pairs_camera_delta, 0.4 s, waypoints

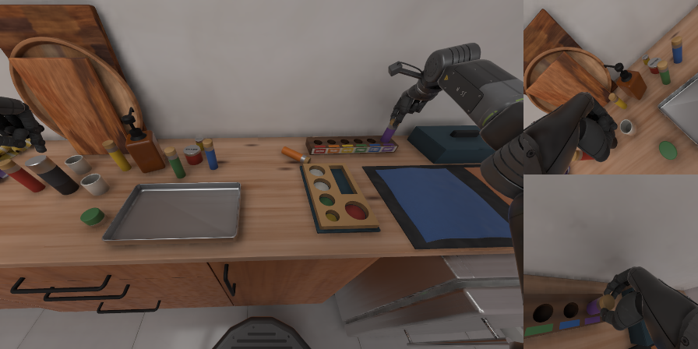R 475 -190 617, -1 71 70, 47 -62 63, 22, tips 15 26 124, 24 63 125, 6 63 125, -10 43 56, -22 42 51. L -478 -57 372, 0 72 70, -9 70 -71, 0, tips 21 -44 80, 17 -48 125, 6 -44 75, -10 -40 66, -22 -39 60. Base. Head 0 37. Camera 414, 0 -71 -70

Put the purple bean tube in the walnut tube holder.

R: position x=+1 y=+1 z=+1 rotation rx=-0.1 ry=+0.0 rz=+0.0 grip=+7 thumb thumb_x=+0 thumb_y=-3 thumb_z=+0 index index_x=+0 index_y=+4 index_z=+0 middle middle_x=+0 middle_y=+4 middle_z=+0 ring ring_x=+0 ring_y=-1 ring_z=+0 little little_x=+1 little_y=+0 little_z=+1 | L: position x=+1 y=+0 z=+0 thumb thumb_x=+0 thumb_y=+0 thumb_z=+0 index index_x=+0 index_y=+0 index_z=+0 middle middle_x=+0 middle_y=+0 middle_z=+0 ring ring_x=+0 ring_y=+0 ring_z=+0 little little_x=+0 little_y=+1 little_z=+0 | base forward=+0 left=+0 turn_left=+0.0
